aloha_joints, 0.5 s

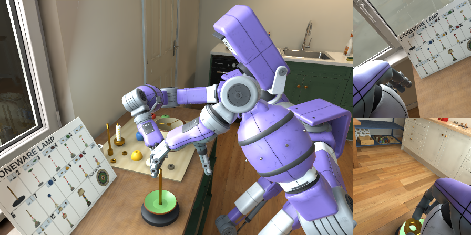R joints 103 39 -61 96 113 -87 -25, 443 -70 197, -35 1 -94, 3 100 -1, 12, tips 17 28 107, 18 64 108, 6 45 65, -10 43 57. L joints 112 55 -36 109 83 -102 22, 493 229 362, 0 0 -100, -91 42 0, 96, tips 15 12 123, 21 -106 124, 4 -106 125, -13 -107 122. Torso joints 373. Base. Camera 675 669 722, -31 -84 -44, -94 34 3
[1.948, 0.956, -0.635, 1.902, 1.452, -1.779, 0.391, 1.00, 0.015, 0.012, 0.123, 0.021, -0.106, 0.124, 0.004, -0.106, 0.125, -0.013, -0.107, 0.122, 1.796, 0.689, -1.066, 1.673, 1.977, -1.515, -0.444, 0.12, 0.017, 0.028, 0.107, 0.018, 0.064, 0.108, 0.006, 0.045, 0.065, -0.010, 0.043, 0.057, 0.373, 0.000, 0.000, 0.000]

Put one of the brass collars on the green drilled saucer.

[1.949, 0.955, -0.635, 1.902, 1.453, -1.780, 0.392, 1.00, 0.015, 0.012, 0.123, 0.021, -0.106, 0.124, 0.004, -0.106, 0.125, -0.013, -0.107, 0.122, 1.876, 0.418, -1.104, 1.355, 1.897, -1.510, -0.465, 0.00, 0.018, 0.029, 0.105, 0.018, 0.060, 0.106, 0.006, 0.044, 0.065, -0.010, 0.043, 0.057, 0.372, 0.000, 0.000, 0.000]
